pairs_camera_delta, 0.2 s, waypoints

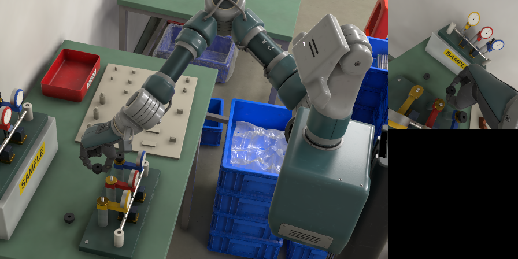R -236 89 1426, -10 73 67, -98 -18 4, 11, tips 15 28 124, 15 64 125, 6 44 62, -10 43 56, -22 42 51. Base. Camera 1183, 10 -74 -67

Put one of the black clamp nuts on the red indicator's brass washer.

position x=+26 y=+3 z=-4 rotation rx=+1.2 ry=-12.8 rz=-11.9 grip=-11 thumb thumb_x=+1 thumb_y=+12 thumb_z=-4 index index_x=+2 index_y=-12 index_z=-3 middle middle_x=+0 middle_y=+0 middle_z=+0 ring ring_x=+0 ring_y=+0 ring_z=+0 little little_x=+0 little_y=+0 little_z=+0 | base forward=+0 left=+0 turn_left=+0.0
